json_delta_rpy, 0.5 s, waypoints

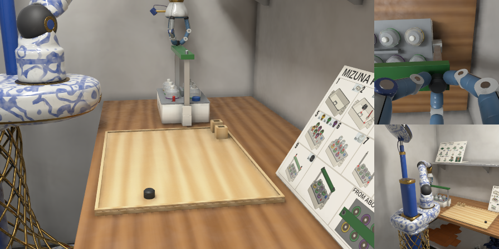R 518 347 264, 1 0 -100, 55 84 0, 20, tips 0 -17 146, 17 9 147, -15 9 147. Base. Camera 315 -1283 394, 14 95 -28, 99 -15 0

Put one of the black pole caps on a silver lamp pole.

{"arm": {"position": {"x": 0.2, "y": -0.4, "z": 14.9}, "grip": 0.24, "thumb": {"thumb_x": 0.0, "thumb_y": -7.7, "thumb_z": 1.1}, "index": {"index_x": 6.0, "index_y": 3.8, "index_z": 0.1}, "middle": {"middle_x": -7.4, "middle_y": 3.8, "middle_z": 0.1}}, "base": {"forward": 0.1, "left": 0.2, "turn_left": 0.0}}
